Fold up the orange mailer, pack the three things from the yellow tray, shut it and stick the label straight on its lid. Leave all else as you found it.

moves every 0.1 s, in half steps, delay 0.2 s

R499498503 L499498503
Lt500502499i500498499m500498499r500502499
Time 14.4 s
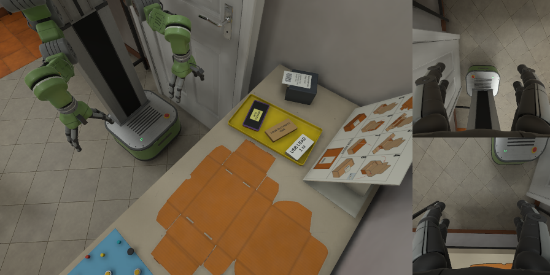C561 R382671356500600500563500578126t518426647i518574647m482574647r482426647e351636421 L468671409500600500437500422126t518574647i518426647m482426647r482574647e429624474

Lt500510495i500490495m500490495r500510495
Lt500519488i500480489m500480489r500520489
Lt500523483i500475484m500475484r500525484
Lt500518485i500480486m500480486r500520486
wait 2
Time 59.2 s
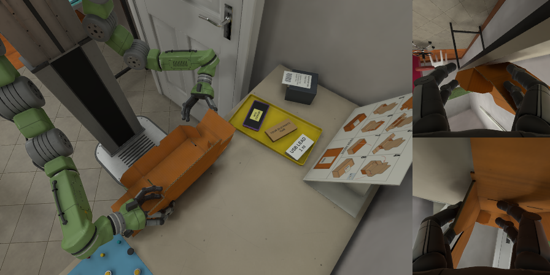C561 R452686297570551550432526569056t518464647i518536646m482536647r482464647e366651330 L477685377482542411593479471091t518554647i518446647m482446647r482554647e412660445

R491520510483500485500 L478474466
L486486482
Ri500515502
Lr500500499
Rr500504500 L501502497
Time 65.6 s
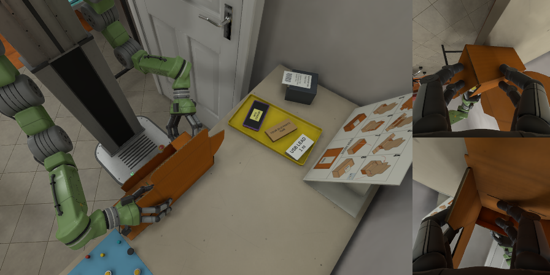C561 R451685298576547545437539567056t518464647i518536647m482536647r482463647e362655335 L467681352504563422589463475064t518540647i518460647m482459647r482543646e405659446

hold
Rt500498500i500520500m500502500 Lt500502500i500498500m500499500r500491501
R498522505500496506500t500496500i500523499m500504500r500506499
R501518504508496514500t500496500i500524499m500504500 L499520498507502506500r500491501
R503514501515498522500i500525498r500505499
R504506499519498527500i500525498r500503500 Lr500490501
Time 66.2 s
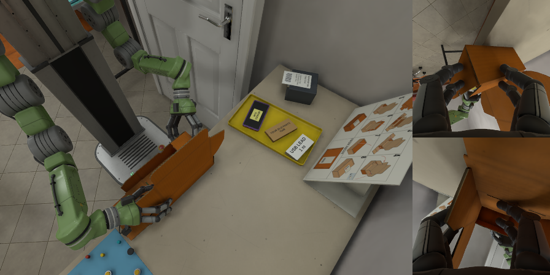C561 R451686298575548546435536567059t518462647i518536647m482538647r482464646e364653333 L467681353504563422589462475067t518542647i518459647m482458647r482543647e405659446

R487500484518498523500i500522498r500501500
R467494464515500516500r500495501
R446488444i500499500r500494500 L498510501r500492500
R430484435501500504500i500484502 Lr500494499
R417486457502500506500i500481502r500496500
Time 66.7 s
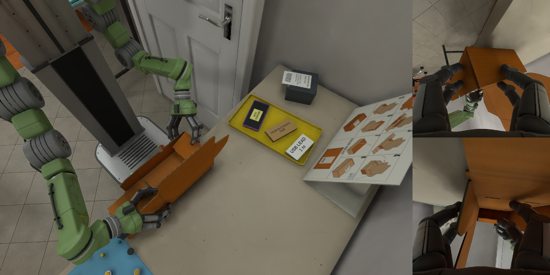C561 R447685292565552555431512571084t518460647i518560645m482540647r482465646e366645323 L468682352503564423589464473068t518542647i518458647m482457646r482540647e406659446

R413490491504500511500i500484501
R430492523503500518500 Lm500502500r500495499
R457486545496500523500
R498478556488498524500
R537468561480498525500 Lt500499500r500495500
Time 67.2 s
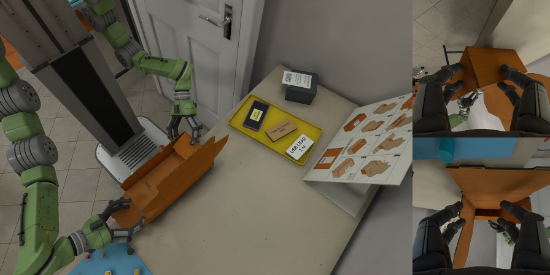C561 R426682289559560554431503572065t518460647i518541647m482540647r482460646e358647326 L467682352503564424589464473068t518542647i518458647m482457646r482541647e406659445

R554464562474498527500 Lr500495500
R560466565474498527500 Lm500502501
R563474568478500526500 Lr500496500
R571482573479500523500 Lm500503501
R575488576480500521500 Lm500503500
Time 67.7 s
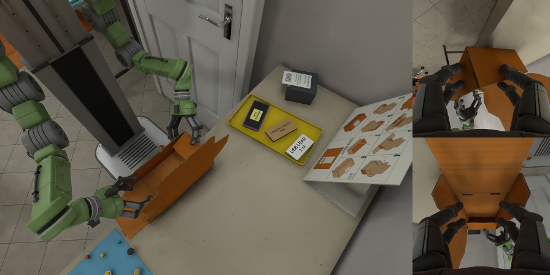C561 R438675305541582539430501571064t518460647i518540647m482540647r482460646e367646338 L467682352503564424589464473068t518542647i518458647m482457647r482541646e406659445

R577492577481500518500 Lr500496500
R578494579481500518500 Lr500497500
R578494579481500518500
R567500568486500514500
R553506554490500508500
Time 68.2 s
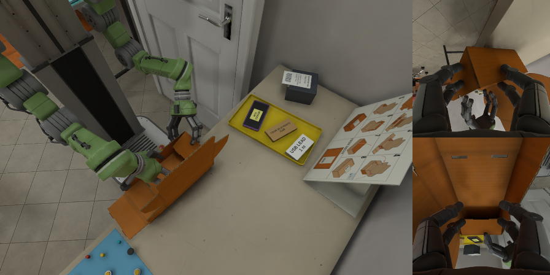C561 R459673326524594523429501571064t518460647i518540647m482540647r482460646e382642348 L467682352503564424589464473068t518542647i518458647m482458647r482541647e406659445

R529508531
R509502512 Lr500498500
R500500500 Lm500503499
hold
Lt501499499
